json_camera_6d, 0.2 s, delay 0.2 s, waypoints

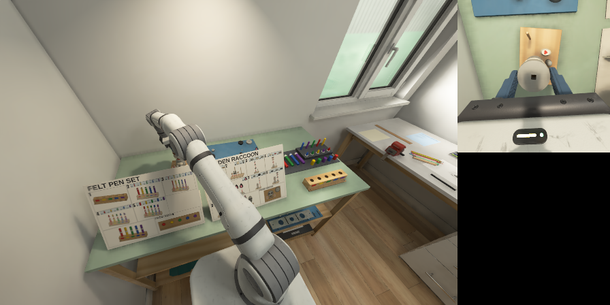R -308 -17 904, 22 67 70, 27 65 -71, 56. Base. Camera 755, 0 -73 -68
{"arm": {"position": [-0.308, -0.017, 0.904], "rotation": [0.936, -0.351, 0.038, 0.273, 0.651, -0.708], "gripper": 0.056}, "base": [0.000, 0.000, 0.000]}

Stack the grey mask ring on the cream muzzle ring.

{"arm": {"position": [-0.308, -0.004, 0.916], "rotation": [0.935, -0.352, 0.038, 0.273, 0.650, -0.709], "gripper": 0.048}, "base": [0.000, 0.000, 0.000]}
